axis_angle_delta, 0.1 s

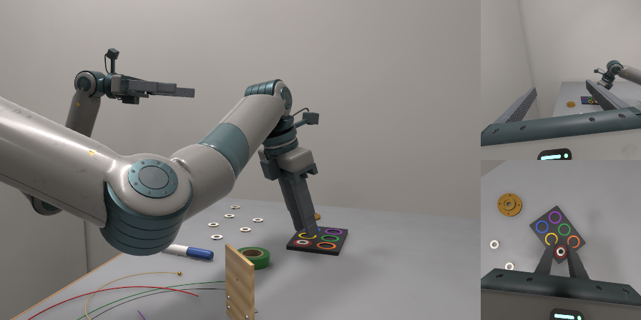R 763 -200 40, 33 2 -95, 6 -100 0, 31. L 619 207 302, 83 -56 -7, -55 -83 10, 128. Camera 348 -933 310, 35 92 -16, 93 -36 -1

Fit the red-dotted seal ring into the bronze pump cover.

right position: 0.0 -0.1 -0.2
left position: 0.0 0.0 0.0; rotation: 0.13 -0.99 0.09 0.1
